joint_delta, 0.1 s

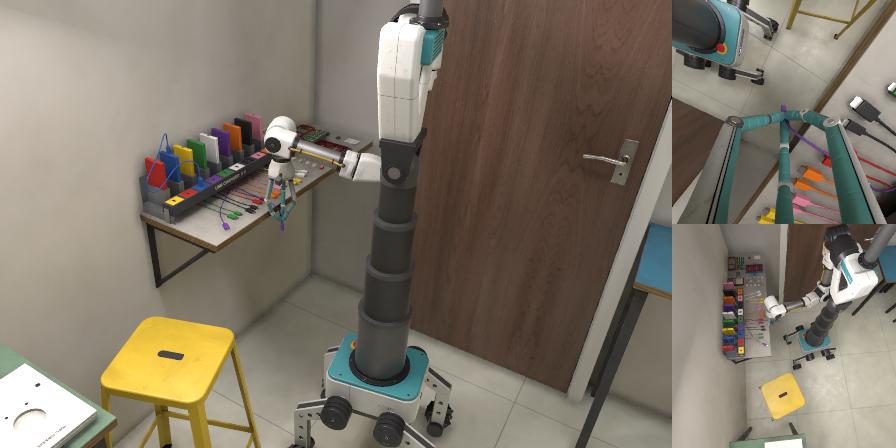R joints -3 -11 -14 104 -11 -103 22, 392 -115 793, 0 0 -100, 98 -20 0, 0, tips 0 -5 201, 6 4 201, -7 5 202. Torso joints 521. Base. Camera -278 1327 1737, 27 -81 -52, -94 -34 4

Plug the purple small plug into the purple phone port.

R500500500501499499500507t500513495i486492494m515490493 B500500500
